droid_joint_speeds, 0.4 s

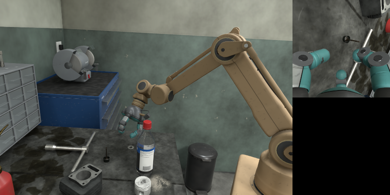R joints 9 42 131 38 91 -42, 639 37 113, 9 61 -79, 82 41 41, 48, tips 0 -34 119, 30 17 119, -30 17 120. Torso joints 88. Camera 179 714 550, 45 -84 -32, -87 -49 5

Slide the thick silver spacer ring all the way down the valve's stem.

[0.17, -0.15, 0.16, -0.07, -0.17, 0.50, 0.64, 0.000, 0.000, 0.000, 0.000, 0.000, 0.000, 0.000, 0.000, 0.000, 0.000]
